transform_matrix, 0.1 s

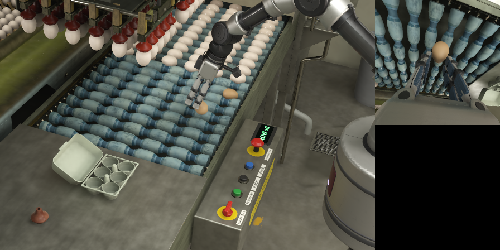R 642 -144 87, 29 6 -96, -4 100 5, 36. Camera 161 1491 1177, 24 -78 -58, -94 -34 8
matrix: -0.957 -0.039 0.286 0.642 -0.023 0.998 0.059 -0.144 -0.288 0.050 -0.956 0.087; gripper: 0.036

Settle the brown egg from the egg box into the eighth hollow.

matrix: -0.978 -0.027 0.205 0.632 -0.020 0.999 0.038 -0.205 -0.206 0.033 -0.978 0.076; gripper: 0.034
